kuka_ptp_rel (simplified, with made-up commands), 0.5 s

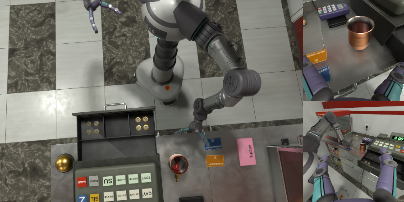R joints 142 75 70 126 -14 -39 41, 252 -90 411, 16 97 -18, 99 -15 5, 83, tips 0 -50 96, 8 49 97, -8 49 97. L joints 140 48 -19 122 -9 51 59, 346 402 112, 77 36 -53, 35 -93 -12, 83, tips 0 73 78, 8 -73 79, -8 -73 79. Torso joints 404. Camera 443 260 1039, -13 -11 -99, -65 76 0

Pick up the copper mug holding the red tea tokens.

R: PTP_REL {A1 0.04, A2 -0.04, A3 0.03, A4 -0.07, A5 0.02, A6 -0.04, A7 0.05}
L: PTP_REL {A1 -1.37, A2 2.92, A3 4.56, A4 0.22, A5 -3.48, A6 7.92, A7 4.11}
